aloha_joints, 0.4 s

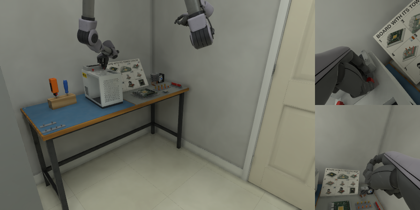R joints -7 21 136 62 -65 -6, 418 -140 1331, 13 60 -79, 75 46 47, 0, tips 33 78 95, 26 110 121, 5 40 64, -11 38 58, -27 36 55. L joints -5 12 75 -37 -51 79, 420 469 1025, 7 15 -99, -54 -82 -17, 5, tips 14 -37 124, 21 -58 127, 5 -55 126, -12 -42 57, -28 -39 52. Torso joints 802. Base. Camera -925 -478 1353, 87 31 -38, 34 -94 1
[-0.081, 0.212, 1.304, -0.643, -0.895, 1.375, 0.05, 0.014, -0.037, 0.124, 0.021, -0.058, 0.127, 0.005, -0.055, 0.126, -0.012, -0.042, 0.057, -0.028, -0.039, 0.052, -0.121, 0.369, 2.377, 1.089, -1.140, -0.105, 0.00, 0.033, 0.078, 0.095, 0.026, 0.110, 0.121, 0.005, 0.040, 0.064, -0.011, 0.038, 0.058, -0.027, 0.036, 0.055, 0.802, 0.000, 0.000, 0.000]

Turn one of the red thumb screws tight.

[-0.194, 0.379, 1.454, 0.013, -0.556, 0.339, 0.00, 0.016, -0.046, 0.121, 0.020, -0.047, 0.122, 0.005, -0.049, 0.122, -0.012, -0.044, 0.056, -0.028, -0.040, 0.051, -0.121, 0.372, 2.378, 1.089, -1.138, -0.104, 0.00, 0.033, 0.078, 0.095, 0.026, 0.110, 0.121, 0.005, 0.040, 0.064, -0.011, 0.038, 0.058, -0.027, 0.035, 0.055, 0.802, 0.000, 0.000, 0.000]
